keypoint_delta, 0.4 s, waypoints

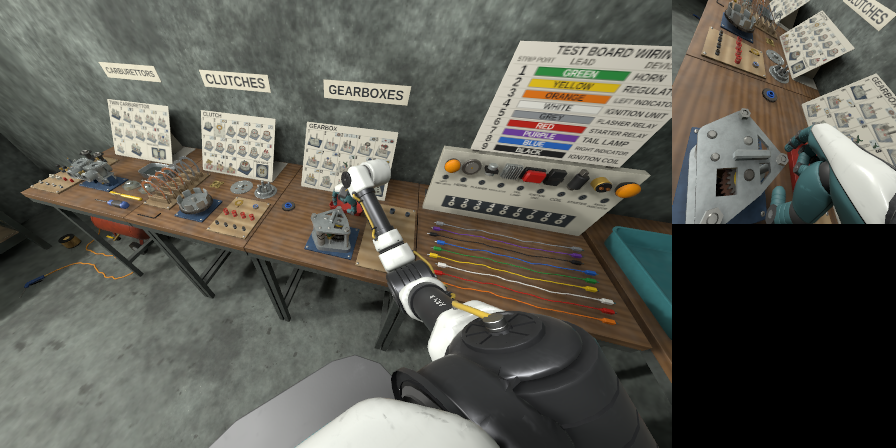R 28 550 604, 0 100 0, -66 0 75, 34, tips 17 19 107, 15 94 125, 7 43 74, -10 40 66, -21 39 60. Base. Head -29 46. Camera 688, 0 72 69, 100 0 0

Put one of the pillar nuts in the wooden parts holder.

R497491506493500509507500492t500504499i501484482m500500500r500500501l500499500 B500500500 E502499
